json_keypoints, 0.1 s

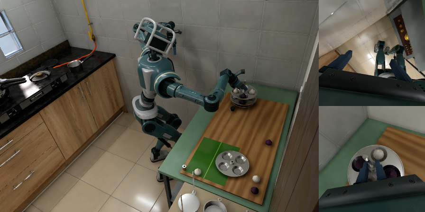R 582 -271 140, 71 -4 -71, -5 -100 0, 21. L 251 299 267, 0 0 -100, 0 -100 0, 110. Base. Camera -265 -1489 1143, 14 78 -61, 95 -27 -12
{"right": {"points": [497.1, -266.7, 224.8, 583.1, -250.9, 140.1, 580.9, -291.7, 140.1]}, "left": {"points": [250.5, 299.1, 386.7, 250.6, 234.1, 266.7, 250.5, 364.1, 266.6]}, "base": [0.0, 0.0, 0.000]}

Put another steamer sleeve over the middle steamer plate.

{"right": {"points": [497.2, -266.7, 224.2, 583.3, -245.0, 139.3, 580.5, -297.5, 139.3]}, "left": {"points": [250.8, 299.0, 386.5, 250.9, 233.9, 266.6, 250.8, 363.9, 266.5]}, "base": [-0.2, -0.1, 0.000]}
